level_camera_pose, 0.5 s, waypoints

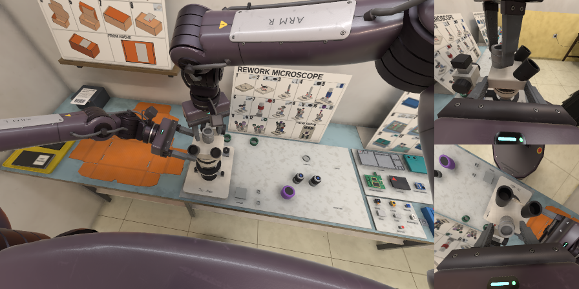R -26 415 329, 0 100 0, -92 0 -38, 56. L -68 467 317, 93 34 -13, -15 3 -99, 74. Base. Camera 672, 0 82 57, 100 0 0
R493604332500600500408500462056 L483617329593534487485503401074 B500500500

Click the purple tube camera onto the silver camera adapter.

R494601332500600500408500462056 L481616329593534487486502401092
